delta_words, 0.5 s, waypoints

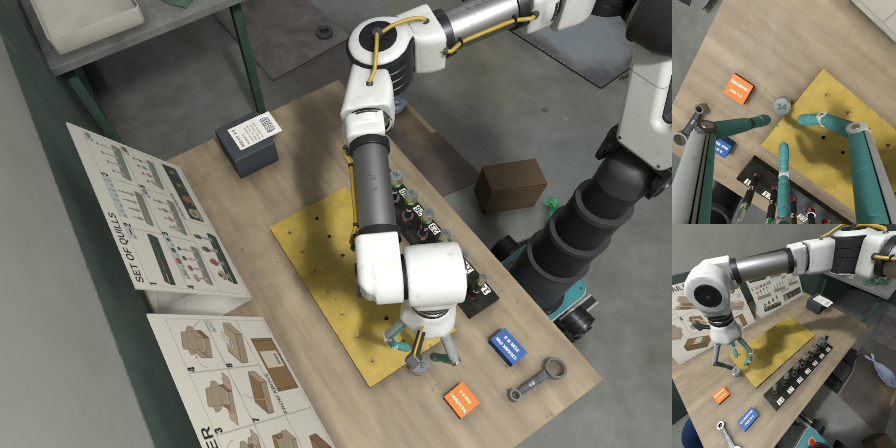R 124 842 227, 6 100 -4, -63 7 78, 44, tips 0 -28 200, 24 14 200, -25 14 200. Base. Camera 946, -3 87 50, 100 4 0

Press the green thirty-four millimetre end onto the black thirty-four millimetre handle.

R right 2 down 42 near 22 tipaway 3 cw 4 tipleft 3t500500500i500500500m500500500 B500500500
